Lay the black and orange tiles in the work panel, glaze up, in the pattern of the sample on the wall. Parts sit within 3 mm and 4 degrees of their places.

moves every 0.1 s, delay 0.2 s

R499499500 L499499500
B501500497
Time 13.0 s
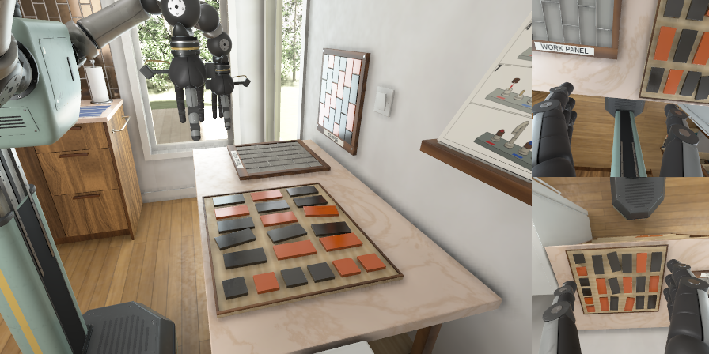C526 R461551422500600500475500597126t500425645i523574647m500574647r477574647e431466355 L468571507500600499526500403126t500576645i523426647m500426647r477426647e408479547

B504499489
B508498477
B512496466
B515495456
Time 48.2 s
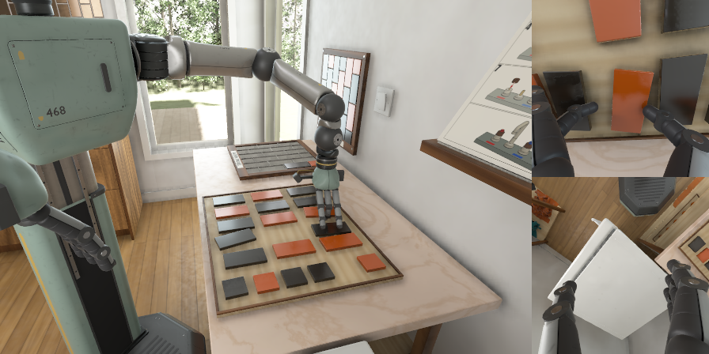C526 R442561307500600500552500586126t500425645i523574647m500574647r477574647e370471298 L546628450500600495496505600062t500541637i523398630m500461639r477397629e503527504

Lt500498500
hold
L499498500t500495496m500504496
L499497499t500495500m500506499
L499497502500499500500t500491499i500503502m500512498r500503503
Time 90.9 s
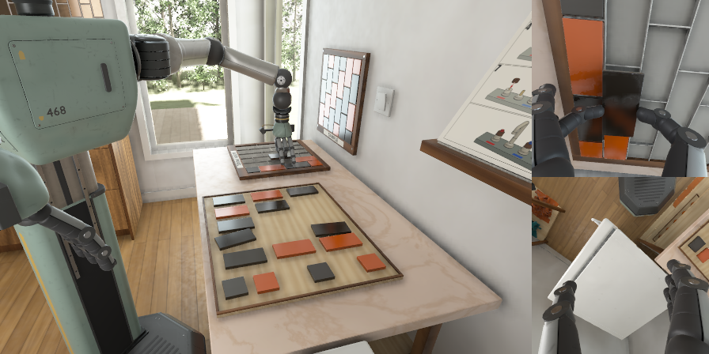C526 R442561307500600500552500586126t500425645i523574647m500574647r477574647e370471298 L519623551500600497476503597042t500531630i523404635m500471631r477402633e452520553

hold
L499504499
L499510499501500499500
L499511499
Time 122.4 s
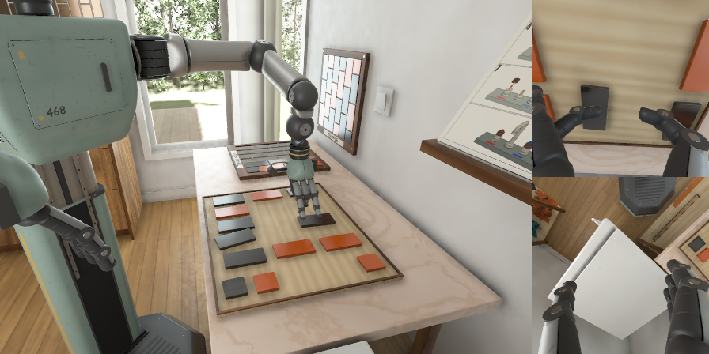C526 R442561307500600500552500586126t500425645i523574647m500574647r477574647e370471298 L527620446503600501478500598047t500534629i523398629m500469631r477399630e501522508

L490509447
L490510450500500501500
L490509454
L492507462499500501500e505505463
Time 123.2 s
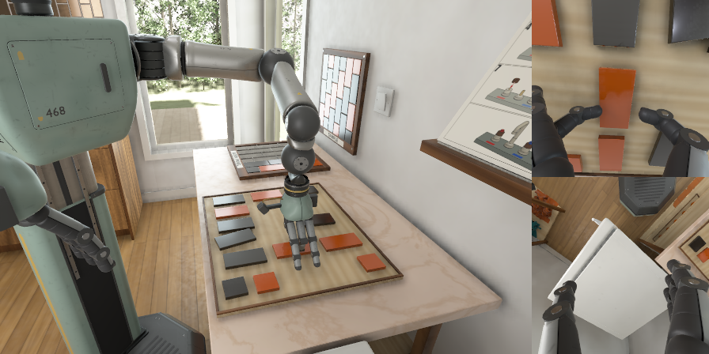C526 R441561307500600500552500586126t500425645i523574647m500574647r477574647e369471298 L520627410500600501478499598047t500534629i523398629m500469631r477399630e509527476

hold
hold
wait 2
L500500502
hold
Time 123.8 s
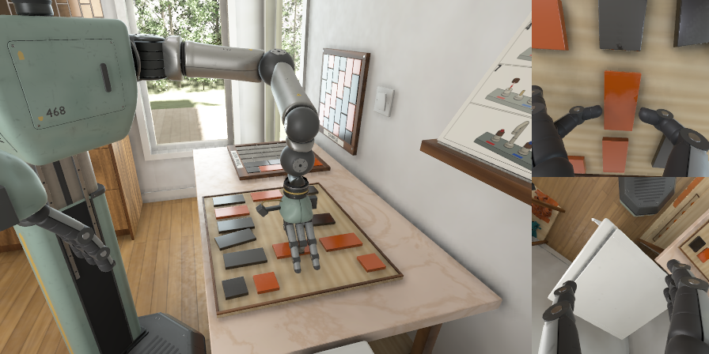C526 R441561307500600500552500586126t500425645i523574647m500574647r477574647e369471298 L520627409500600500478500598047t500534629i523398629m500469631r477399630e509527475

L500500502
hold
hold
hold
L500503501t500502502m500497503
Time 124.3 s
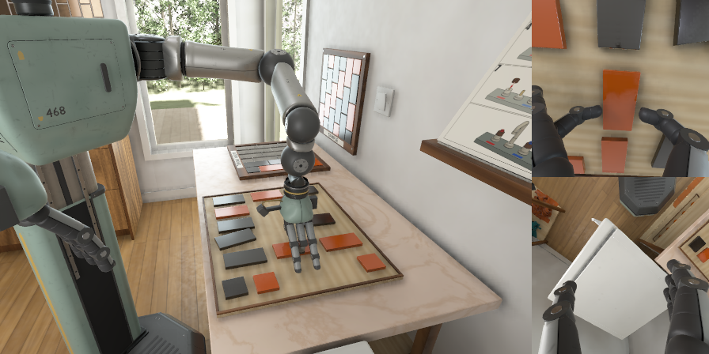C526 R441561307500600500552500586126t500425645i523574647m500574647r477574647e369471298 L521627410500600500478500598047t500534629i523398629m500469631r477399630e509527476

L501508501
L501509500m500497503
L500506500
L499503501
L499502501t500500501
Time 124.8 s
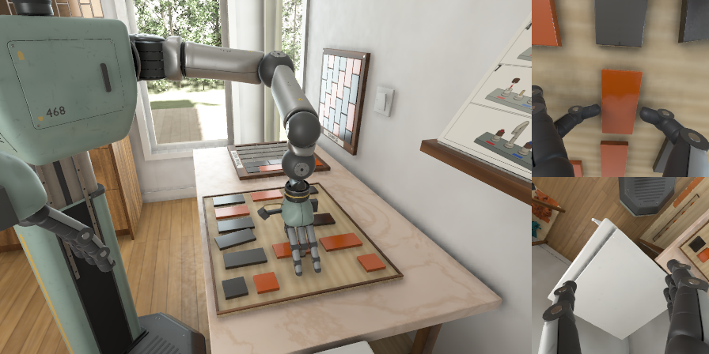C526 R441561307500600500552500586126t500425645i523574647m500574647r477574647e369471298 L521631410500600500478500598052t500535631i523398629m500465634r477399630e509529475

hold
Lt500501501
hold
hold
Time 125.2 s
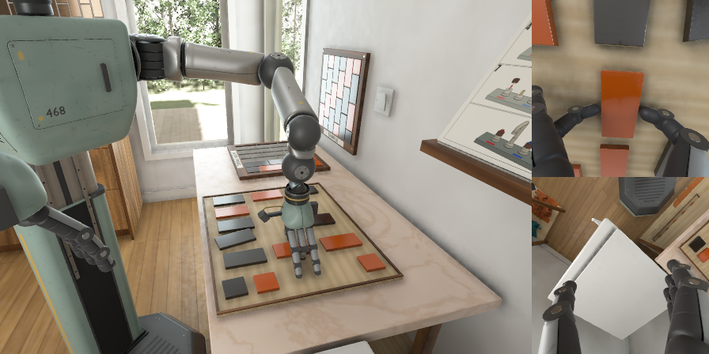C526 R441561307500600500552500586126t500425645i523574647m500574647r477574647e369471298 L521631410500600500478500598053t500536632i523398629m500465634r477399630e509529475

Lt500497497m500504497
Lt500493497m500507497
Lt500490497m500510497
Lt500499500m500502500r500499499
Lt500500501i500504503m500504500r500501501
Li500506505m500504499r500502502
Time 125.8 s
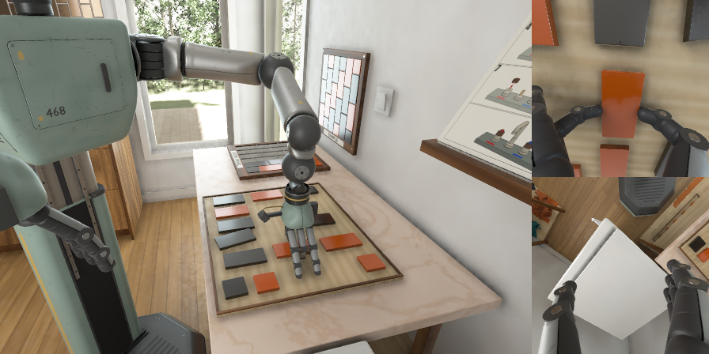C526 R441561307500600500552500586126t500425645i523574647m500574647r477574647e369471298 L521631410500600500478500598044t500531630i523398629m500469632r477399631e509529475

Lt500499499r500502502
Lt500498499i500504503m500503498r500502502
Li500504503
Lt500496497m500505497
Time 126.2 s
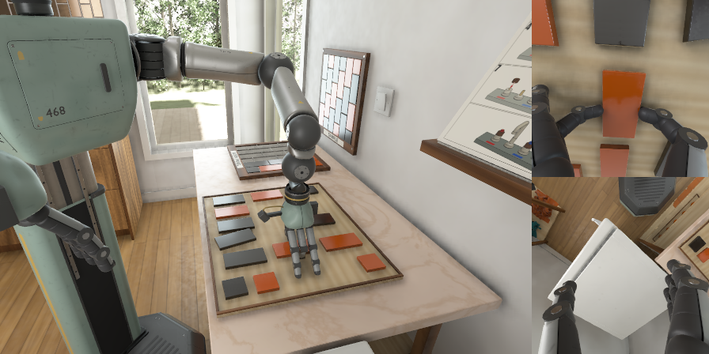C526 R441561307500600500552500586126t500425645i523574647m500574647r477574647e369471298 L521631410500600500478500598045t500533631i523404634m500470632r477401633e509529475

L499496501
L499489501
L500481502t500495499m500506499
L500474504500500499500t500494499i500501501r500501500e501481504
L500472514i500503502m500508498r500501501e501475511
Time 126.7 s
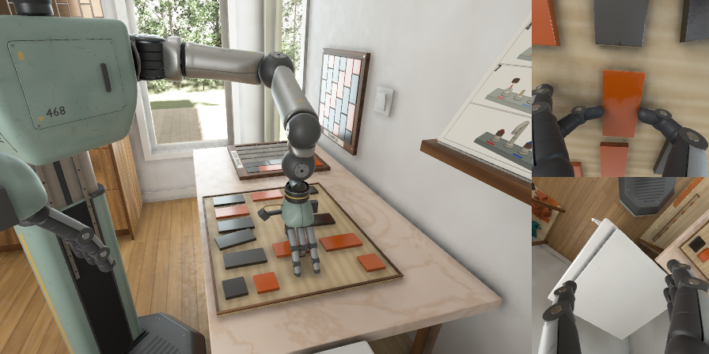C526 R442561307500600500552500586126t500425645i523574647m500574647r477574647e369471298 L521629410500600500478500598043t500532629i523406636m500471630r477402634e509527476

L500476528e499480525
L501485541t500494498i500504503m500511496r500501500e495490537
L502493551t500493497i500504503e491497545
L502499555t500492497i500504503m500513495r500501501e488498547
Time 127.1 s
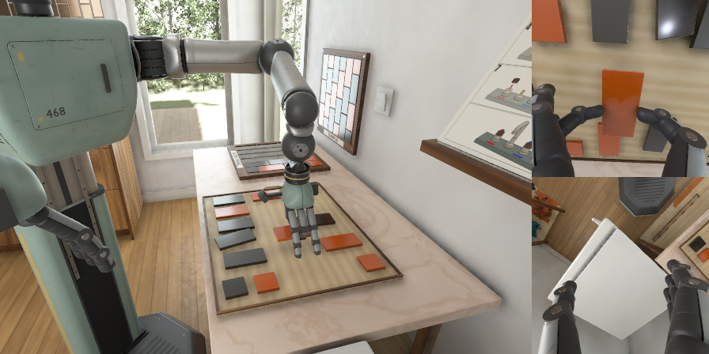C526 R441561307500600500552500586126t500425645i523574647m500574647r477574647e369471298 L522618418501600500478500598042t500531630i523408637m500471631r477405635e508519487

L502500554500499500500r500506504
L502499553t500491497i500502501m500514495
L501499556i500502501m500515494r500504503
L502499555t500490496i500502501m500516494r500504502
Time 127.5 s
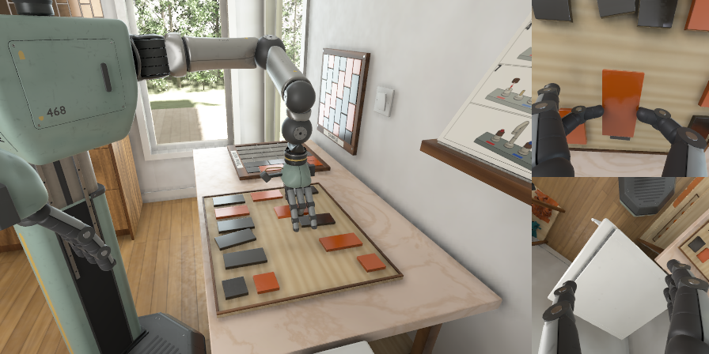C526 R442561307500600500552500586126t500425645i523574647m500574647r477574647e369471298 L523618441501600500477501597042t500531630i523412640m500471631r477408638e501519508

L502499554t500489496i500504502m500517493r500504502
L502499554
L502498555t500489495i500505502m500518492r500505502
L502498554i500505502r500505503
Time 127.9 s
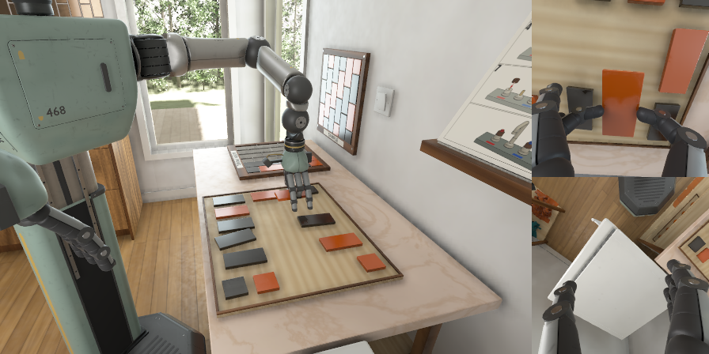C526 R442561307500600500552500586126t500425645i523574647m500574647r477574647e369471298 L524618465500600500477500597042t500531630i523415642m500471631r477414641e490520527

L501499554500499500500i500505502r500506503
L501499555
L502499555
L502498553
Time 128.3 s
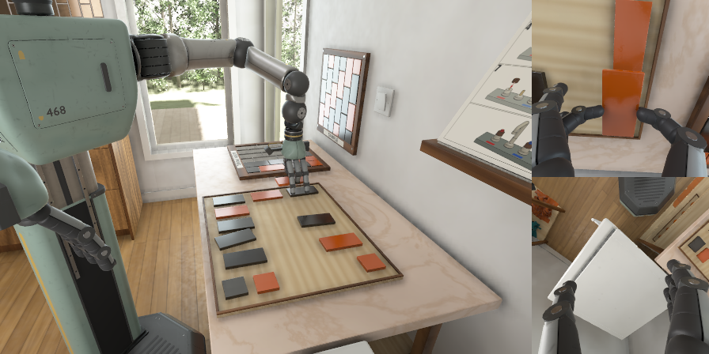C526 R442561307500600500552500586126t500425645i523574647m500574647r477574647e370471298 L525618489500600499477501597042t500531630i523421644m500471631r477420644e476521540

L501499555
L501499553500500499500
L502498554e479504510
L501498553
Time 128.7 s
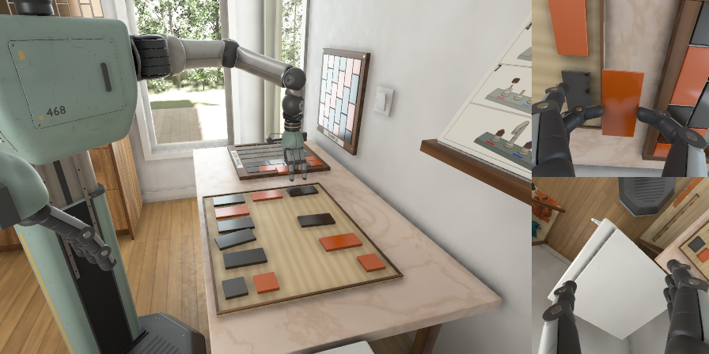C526 R442561307500600500552500586126t500425645i523574647m500574647r477574647e370471298 L526618512500600499477501597042t500531630i523422645m500471631r477421645e465522547

L501499552500499500500
L501500553500499500500
L502500553
L502502551
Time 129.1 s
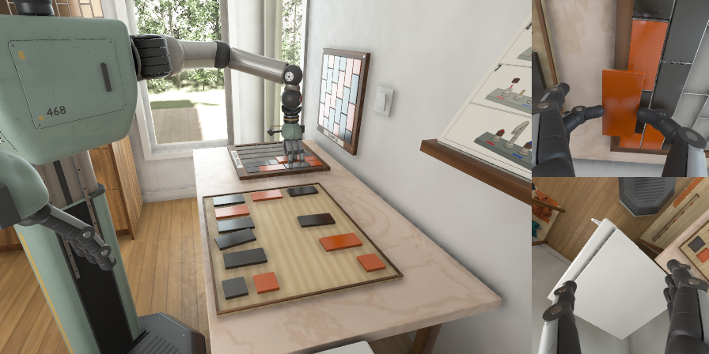C526 R442561307500600500552500586126t500425645i523574647m500574647r477574647e370471298 L527618536501600498476502597042t500531630i523422645m500471631r477421645e459523550

L501504551500500500500
L500504543
L501504534
L500504522
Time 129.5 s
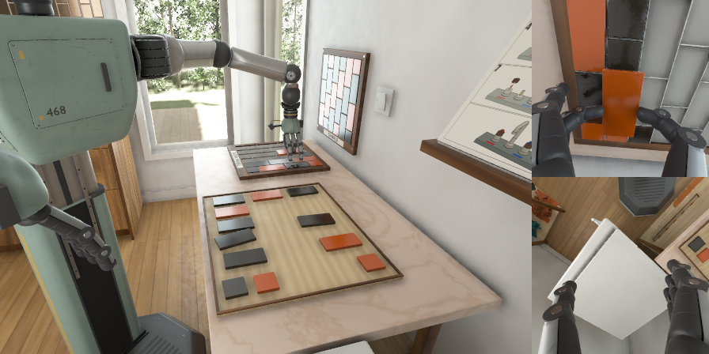C526 R442561307500600500552500586126t500425645i523574647m500574647r477574647e370471298 L528619558501600498476503597042t500531630i523422645m500471631r477421645e460522550

L499503512
L498501505
hold
hold
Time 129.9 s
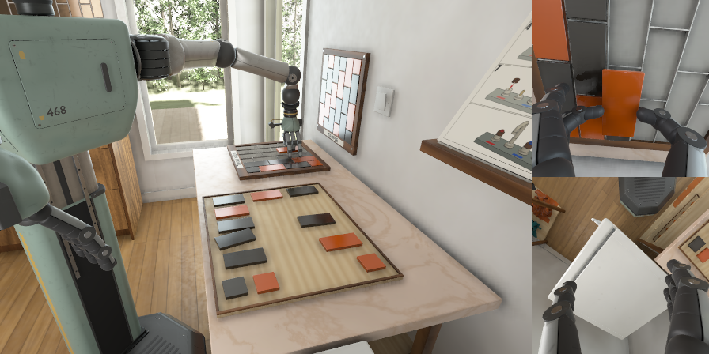C526 R442561307500600500552500586126t500425645i523574647m500574647r477574647e370471298 L528622567501600498476502597042t500531630i523422645m500471631r477421645e462522549

hold
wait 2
L499498498
hold
hold
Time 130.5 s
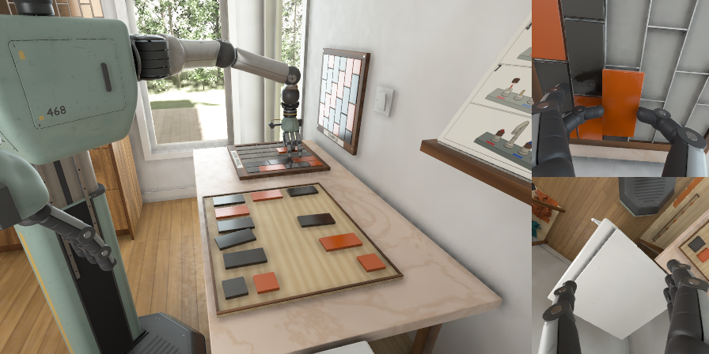C526 R442561307500600500552500586126t500425645i523574647m500574647r477574647e370471298 L528622567501600498476502597042t500531630i523422645m500471631r477421645e462522549

hold
Li500490495m500518493r500491495
hold
Li500491495r500491495
Li500491494r500491494
Li500491494r500491494
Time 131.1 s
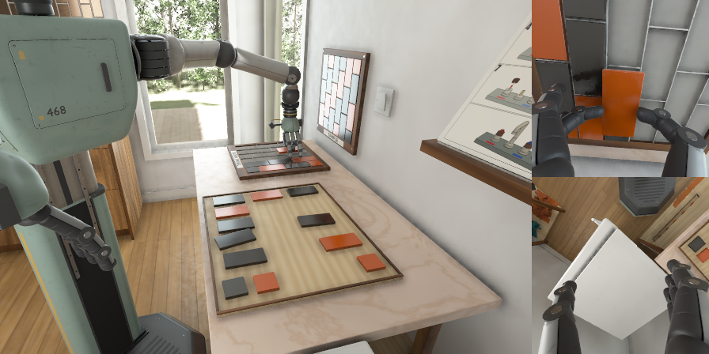C526 R442561307500600500552500586126t500425645i523574647m500574647r477574647e370471298 L528622567501600498476502597042t500531630i523414641m500471631r477414641e462522549

Li500491494r500491494
Li500491494r500491494
Li500492494r500492494
hold
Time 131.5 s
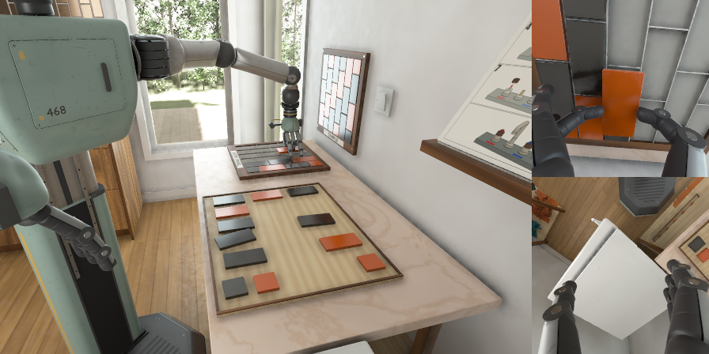C526 R442561307500600500552500586126t500425645i523574647m500574647r477574647e370471298 L528621567501600498476502597042t500531630i523404634m500471631r477404635e462522549

hold
L499505499499500500500
L499512499
L500514500
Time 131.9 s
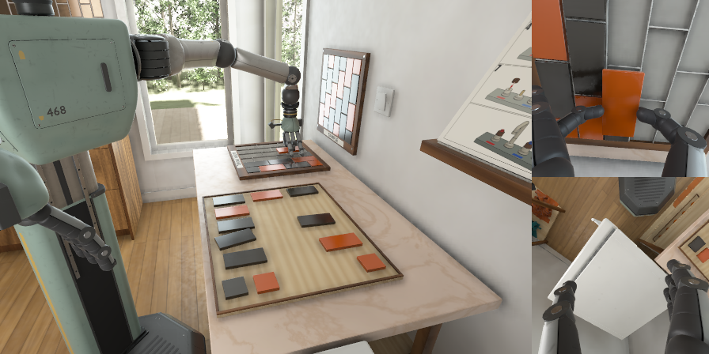C526 R442561307500600500552500586126t500425645i523574647m500574647r477574647e370471298 L528622567501600498476502597042t500531630i523398630m500471631r477398630e463522548

L500511500
L499508500
L498506499
L499503499
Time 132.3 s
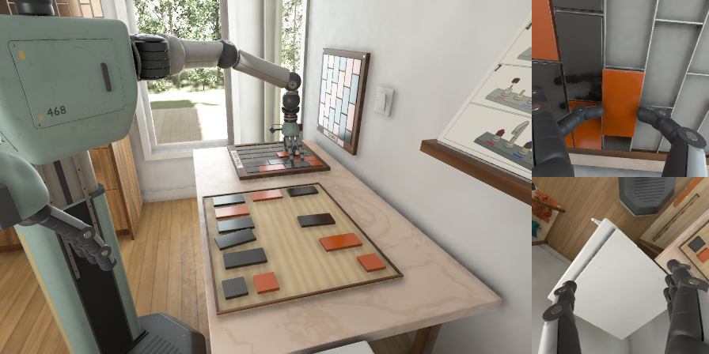C526 R442561307500600500552500586126t500425645i523574647m500574647r477574647e370471298 L528628567500600497476503597042t500531630i523398629m500471631r477398630e465523547

L499501499
hold
hold
Lt500491496i500498498m500514495r500498498
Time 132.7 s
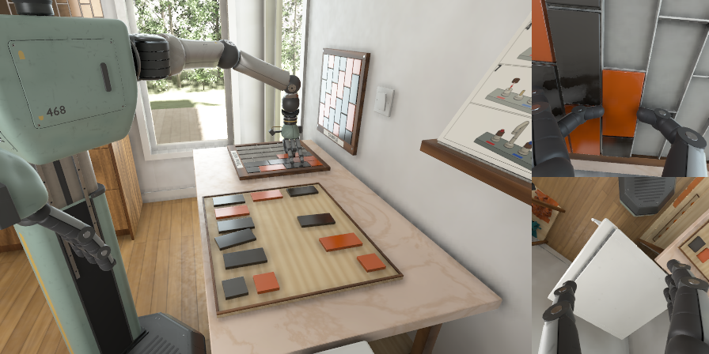C526 R441561307500600500552500586126t500425645i523574647m500574647r477574647e370471298 L528629567501600497476503597042t500531630i523398629m500471631r477398630e466523547

Lt500497499i500499499m500505499r500499499
Lt500501500i500501500m500500501r500501500
Lm500499500
Lt500501500m500498500
Lt500502500i500497498r500497498
Lt500503500m500496501
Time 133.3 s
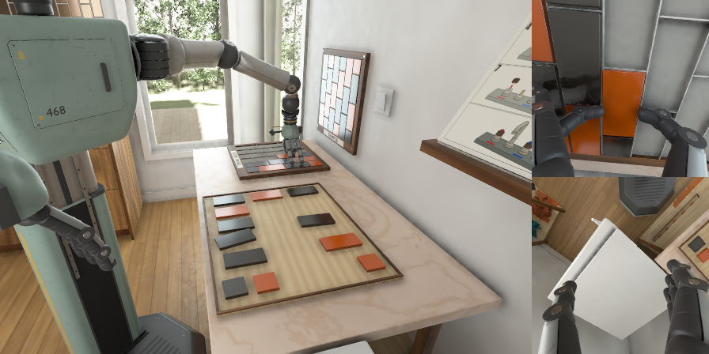C526 R442561307500600500552500586126t500425645i523574647m500574647r477574647e370471298 L528629567501600497476503597042t500532630i523401632m500472631r477401633e466523547

Lt500503500m500495501
L499498500t500503500
L499493500t500503500m500495501
L499487498t500501500
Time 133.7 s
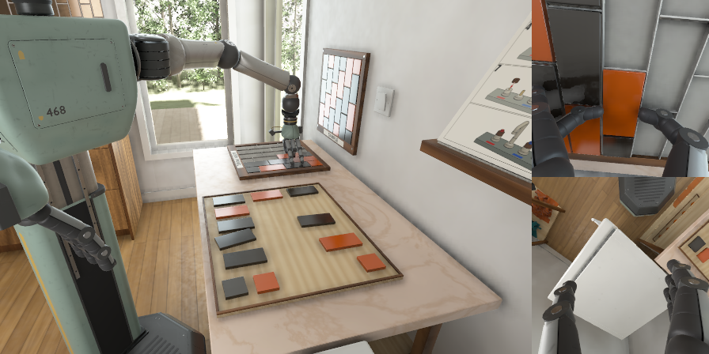C526 R442561307500600500552500586126t500425645i523574647m500574647r477574647e370471298 L528629567501600497476503597046t500534630i523398630m500470630r477399630e466523547

L499480492t500499500m500501500
L499477484
L501482470
L502490456t500498499m500502499
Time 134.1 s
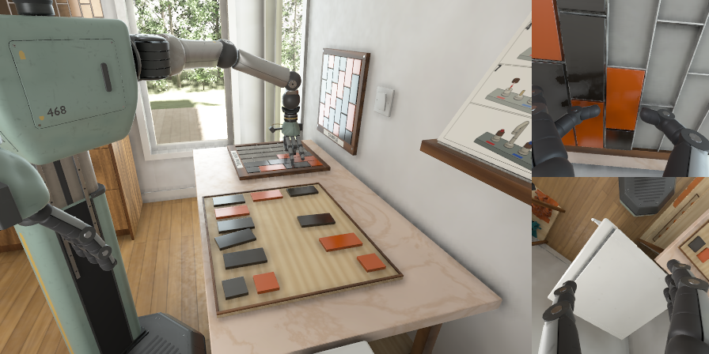C526 R442561307500600500552500586126t500425645i523574647m500574647r477574647e370471298 L529623565501600497476503597051t500535630i523398629m500466631r477398630e463522548

L503496448501500501500
L503498447e508504495
L504499444
L503499445500500500500
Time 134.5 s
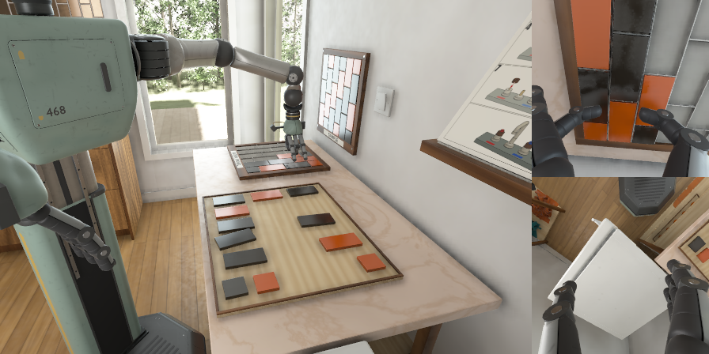C526 R442561307500600500552500586126t500425645i523574647m500574647r477574647e370471298 L530620546500600498476502597047t500533629i523398629m500468631r477398630e463522548

L503501445r500499499
L503503445500500500500
L503506446
L503509445
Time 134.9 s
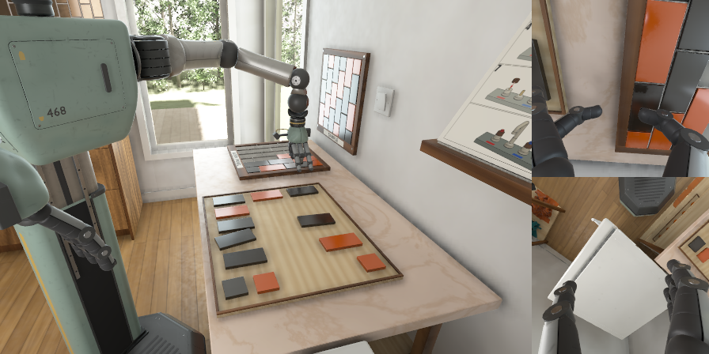C526 R442561307500600500552500586126t500425645i523574647m500574647r477574647e370471298 L532621522500600499476501597047t500533629i523398629m500469630r477398629e470522544

L503510448500500500500
L502509452
L501507461e524499480
L501504470500500500500
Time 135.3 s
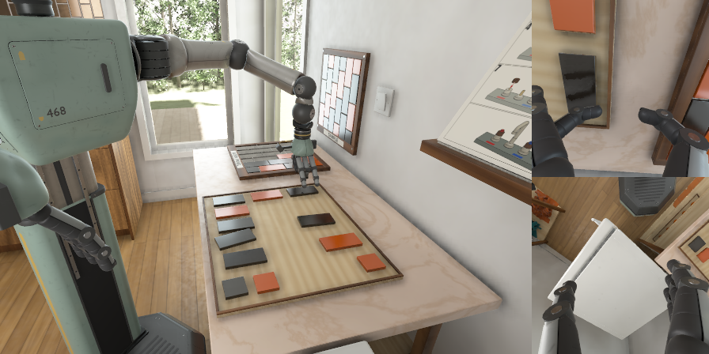C526 R442561307500600500552500586126t500425645i523574647m500574647r477574647e370471298 L534625499500600500476500597046t500533629i523398629m500469630r477397629e481523536

L500501482
L499500491
hold
hold
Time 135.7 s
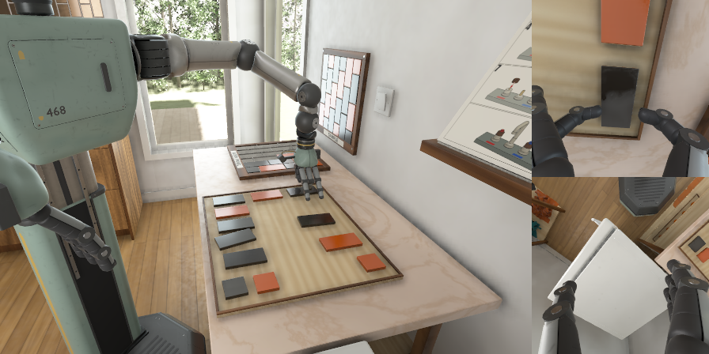C526 R442561307500600500552500586126t500425645i523574647m500574647r477574647e370471298 L535627488499600500476500597046t500533629i523398629m500469630r477397629e486522531

hold
hold
L498504500t500501500m500499500
L498508500501501499500t500503504m500497504
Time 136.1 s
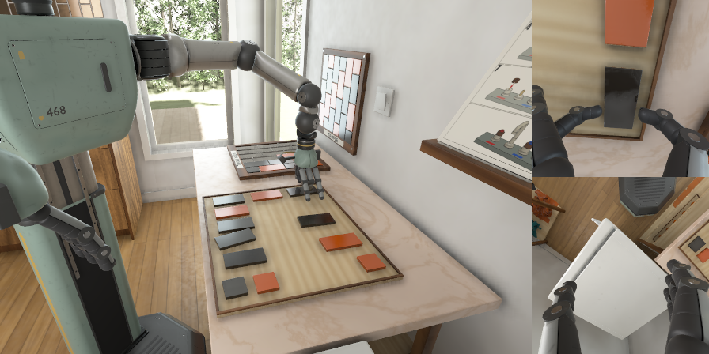C526 R442561307500600500552500586126t500425645i523574647m500574647r477574647e370471298 L535627488500600500476500597046t500533629i523398629m500469630r477397629e486522531

L498509501
L498507501
L498504500
L499502500
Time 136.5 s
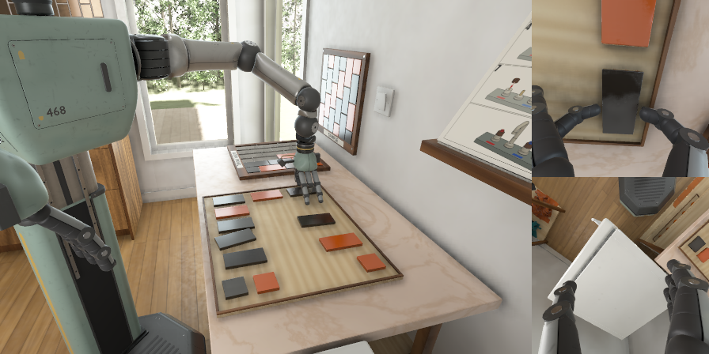C526 R442561307500600500552500586126t500425645i523574647m500574647r477574647e370471298 L535631488500600501477499597052t500536632i523398629m500466634r477397629e487523530

hold
Lt500501500
hold
Lt500502500
Lt500499498m500501498
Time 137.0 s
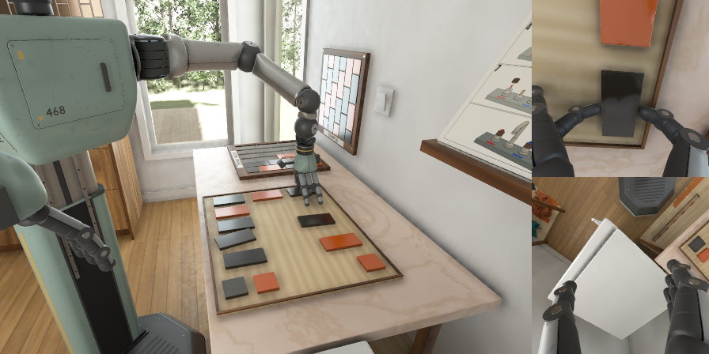C526 R442561307500600500552500586126t500425645i523574647m500574647r477574647e370471298 L535631488500600501477499597052t500535632i523398629m500466634r477397629e487523530

Lt500495497m500505496
Lt500492497m500508496
Lt500498500m500502500
Lt500499501i500502502m500505500r500503502
Lt500496499i500506505m500511497r500506505
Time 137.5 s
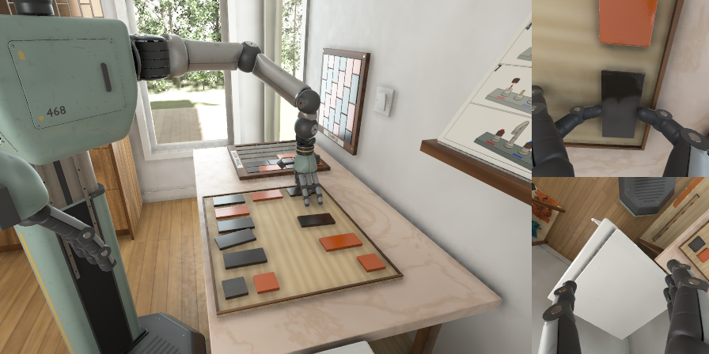C526 R442561307500600500552500586126t500425645i523574647m500574647r477574647e370471298 L535632488500600501477499597046t500532630i523398629m500468632r477397629e487524530

Lt500492498m500516495r500506505
Lt500491498i500506505r500506505
Lt500491495i500506505m500512494r500506505
Lt500493496i500507505m500507496r500507505
L498498500t500496498i500503502m500504498r500507504
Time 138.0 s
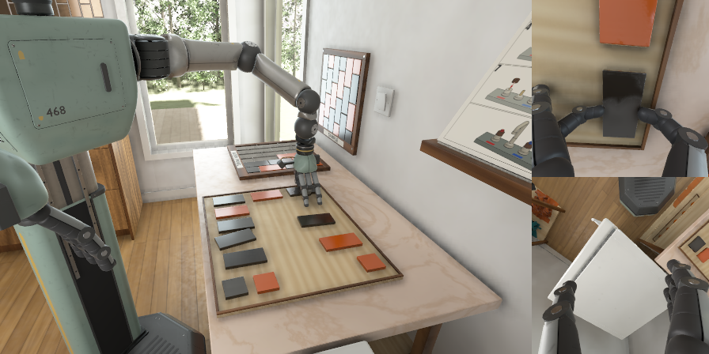C526 R442561307500600500552500586126t500425645i523574647m500574647r477574647e370471298 L535631488500600501477499597043t500532630i523404635m500472631r477404634e487523530

L498493500t500496498i500499499r500503502
L498486501i500501500m500505498r500502501
L499478502500500499500t500494498i500501501m500508498
L496472506t500493498i500503502m500509497r500501501
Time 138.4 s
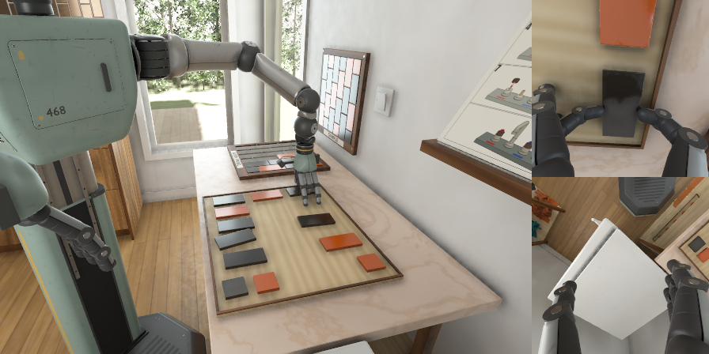C526 R442561307500600500552500586126t500425645i523574647m500574647r477574647e370471298 L535630488500600500477500597042t500531629i523407637m500471631r477410638e486523531

L491474517i500504502m500510497r500501501
L486481528t500492497i500501501m500511496r500502502
L482490538i500503501m500512495r500503502
L480496544499500500500t500491497i500504502m500513495
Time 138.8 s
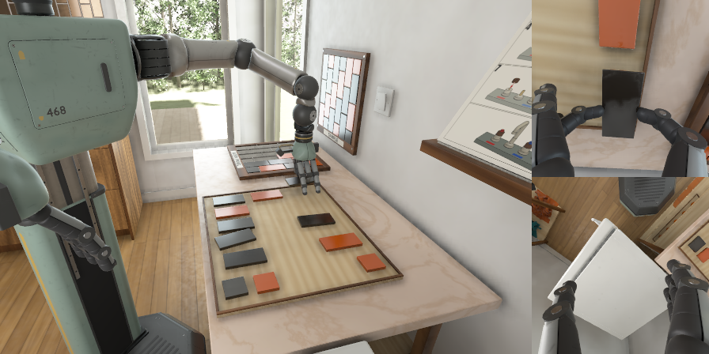C526 R442561307500600500552500586126t500425645i523574647m500574647r477574647e370471298 L532620493501600500477500597042t500531629i523410639m500471631r477410639e479521538

L479499546i500502501m500514495
L479499545i500505502m500515494r500502501
L478499545500499500500t500490496i500505503m500516494r500503501e465505517
L478500544e467504515
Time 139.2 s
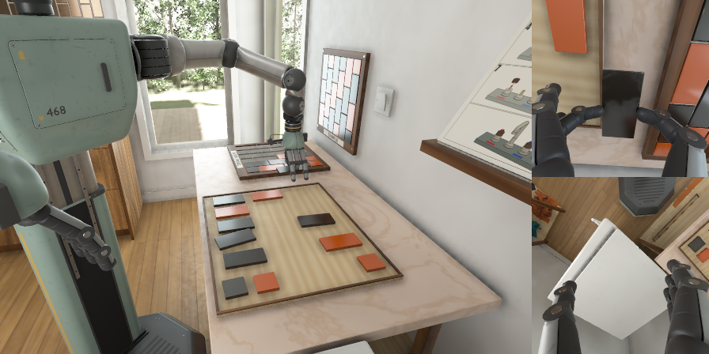C526 R442561307500600500552500586126t500425645i523574647m500574647r477574647e370471298 L524618512501600499477501597042t500531629i523412640m500471631r477413641e463522548

Re502499501 L478500545499500500500t500489496i500505503m500517493r500504502e468496513
L478500545i500504502m500518493r500505503e471488511
L478500546e473490508
L479501545i500503501r500504502e476492506
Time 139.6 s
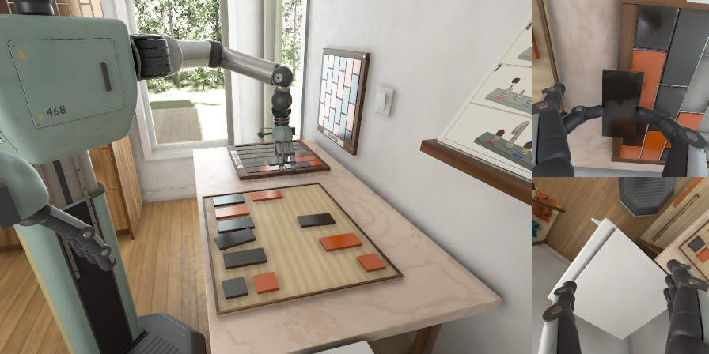C526 R442561307500600500552500586126t500425645i523574647m500574647r477574647e370471298 L515619531501600498476502597042t500531630i523418643m500471631r477417642e448520554

L480503543500499500500e479496505
L481505540e482496505
L484506532e487497503
L487505524500500500500
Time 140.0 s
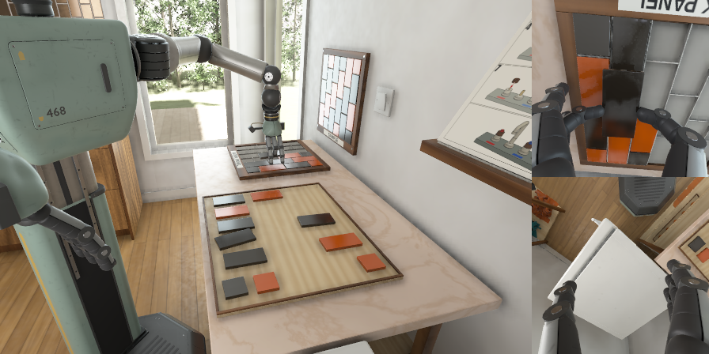C526 R442561307500600500552500586126t500425645i523574647m500574647r477574647e370471298 L506620551501600498476503597042t500531630i523422645m500471631r477422645e439518557

L493503514
L496502507
hold
hold
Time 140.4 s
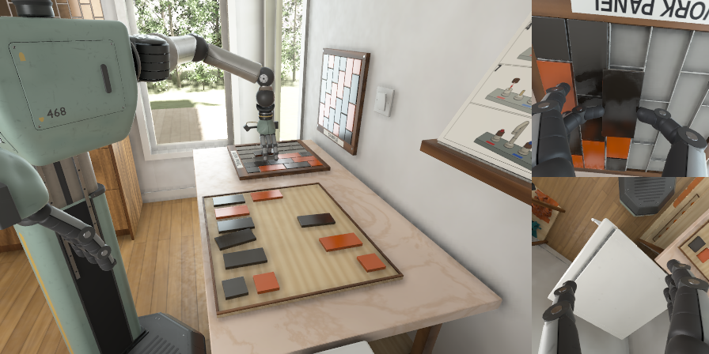C526 R442561307500600500552500586126t500425645i523574647m500574647r477574647e370471298 L502622560501600497476503597042t500531630i523422645m500471631r477422645e437517557

hold
Lt500488495i500490495r500490495
hold
Li500491495r500491495
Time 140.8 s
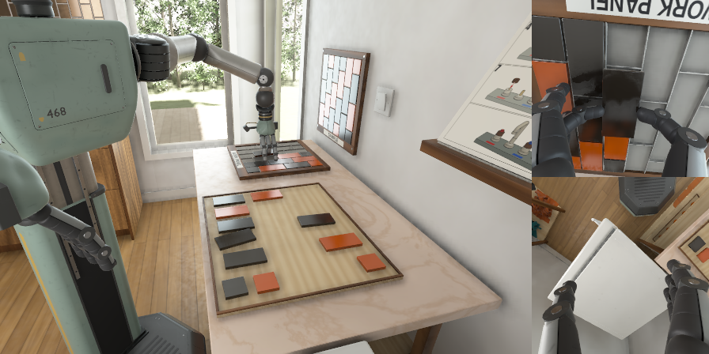C526 R442561307500600500552500586126t500425645i523574647m500574647r477574647e370471298 L502623560501600498476503597042t500531630i523421644m500471631r477420644e436517557

Li500491494r500491494
Li500491494r500491494
Li500491494r500491494
Li500491494r500491493
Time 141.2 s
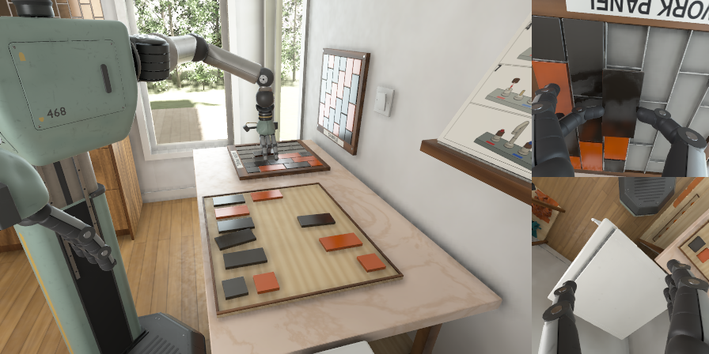C526 R442561307500600500552500586126t500425645i523574647m500574647r477574647e370471298 L502623560501600498476503597042t500531630i523409637m500471631r477408637e436517557

Li500492494
hold
hold
L499504500499500500500
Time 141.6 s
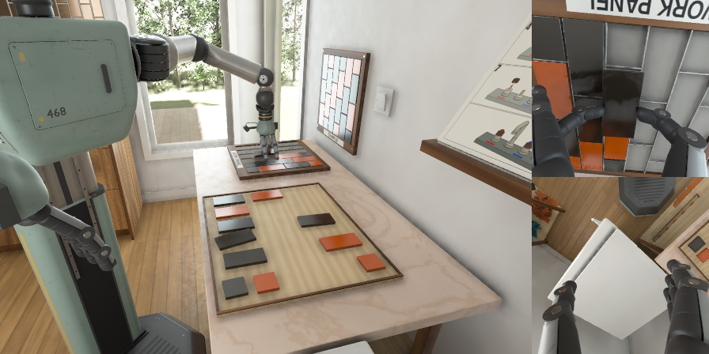C526 R442561307500600500552500586126t500425645i523574647m500574647r477574647e370471298 L502623560501600498476503597042t500531630i523399631m500471631r477400631e436517557

L500510500499501501500
L500511500
L500510499500500501500
L499507499500500501500
